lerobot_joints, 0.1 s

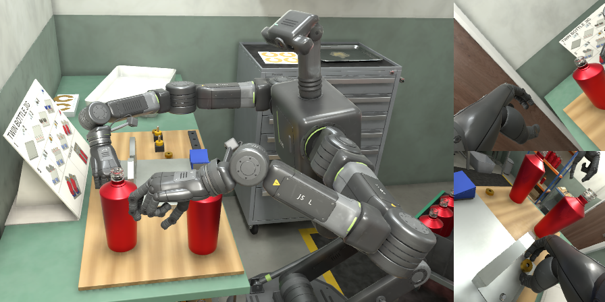R joints 98 8 -83 43 118 -81 -72, 603 11 53, 0 0 -100, -27 96 0, 32, tips 15 24 124, 24 70 125, 6 70 125, -10 40 66, -21 39 59. L joints 119 89 -85 114 82 -53 20, 512 397 238, 42 -8 -91, -89 15 -42, 40, tips 15 -19 124, 24 -75 126, 7 -74 125, -10 -40 66, -21 -39 59. Torso joints 176. Base. Camera 536 1123 762, -19 -87 -46, -98 19 5
{"right_j1.pos": 97.7, "right_j2.pos": 7.5, "right_j3.pos": -82.8, "right_j4.pos": 43.4, "right_j5.pos": 118.4, "right_j6.pos": -80.7, "right_j7.pos": -71.9, "right_grip.pos": 33, "right_thumb_x.pos": 15.1, "right_thumb_y.pos": 23.5, "right_thumb_z.pos": 124.3, "right_index_x.pos": 23.9, "right_index_y.pos": 70.1, "right_index_z.pos": 125.1, "right_middle_x.pos": 6.0, "right_middle_y.pos": 70.4, "right_middle_z.pos": 125.0, "right_ring_x.pos": -9.8, "right_ring_y.pos": 40.0, "right_ring_z.pos": 66.2, "right_little_x.pos": -21.3, "right_little_y.pos": 38.9, "right_little_z.pos": 59.5, "left_j1.pos": 119.3, "left_j2.pos": 89.3, "left_j3.pos": -84.9, "left_j4.pos": 114.3, "left_j5.pos": 81.7, "left_j6.pos": -52.6, "left_j7.pos": 20.3, "left_grip.pos": 42, "left_thumb_x.pos": 14.6, "left_thumb_y.pos": -19.1, "left_thumb_z.pos": 124.1, "left_index_x.pos": 23.8, "left_index_y.pos": -74.6, "left_index_z.pos": 125.5, "left_middle_x.pos": 6.6, "left_middle_y.pos": -74.0, "left_middle_z.pos": 124.9, "left_ring_x.pos": -9.8, "left_ring_y.pos": -40.0, "left_ring_z.pos": 65.8, "left_little_x.pos": -21.3, "left_little_y.pos": -39.3, "left_little_z.pos": 59.4, "t1.pos": 175.8, "forward.pos": 0.0, "left.pos": 0.0, "turn_left.pos": 0.0}

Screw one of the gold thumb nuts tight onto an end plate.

{"right_j1.pos": 97.6, "right_j2.pos": 7.5, "right_j3.pos": -82.8, "right_j4.pos": 43.4, "right_j5.pos": 118.4, "right_j6.pos": -80.7, "right_j7.pos": -71.9, "right_grip.pos": 27, "right_thumb_x.pos": 15.0, "right_thumb_y.pos": 28.5, "right_thumb_z.pos": 124.3, "right_index_x.pos": 23.9, "right_index_y.pos": 66.1, "right_index_z.pos": 125.1, "right_middle_x.pos": 6.0, "right_middle_y.pos": 66.4, "right_middle_z.pos": 125.0, "right_ring_x.pos": -9.9, "right_ring_y.pos": 40.0, "right_ring_z.pos": 66.5, "right_little_x.pos": -21.4, "right_little_y.pos": 39.0, "right_little_z.pos": 59.0, "left_j1.pos": 119.3, "left_j2.pos": 89.3, "left_j3.pos": -84.9, "left_j4.pos": 114.3, "left_j5.pos": 81.7, "left_j6.pos": -52.6, "left_j7.pos": 20.3, "left_grip.pos": 42, "left_thumb_x.pos": 14.7, "left_thumb_y.pos": -19.2, "left_thumb_z.pos": 124.1, "left_index_x.pos": 23.8, "left_index_y.pos": -74.6, "left_index_z.pos": 124.9, "left_middle_x.pos": 6.6, "left_middle_y.pos": -74.1, "left_middle_z.pos": 124.9, "left_ring_x.pos": -9.9, "left_ring_y.pos": -40.1, "left_ring_z.pos": 65.1, "left_little_x.pos": -20.7, "left_little_y.pos": -39.4, "left_little_z.pos": 59.6, "t1.pos": 175.8, "forward.pos": 0.0, "left.pos": 0.0, "turn_left.pos": 0.0}
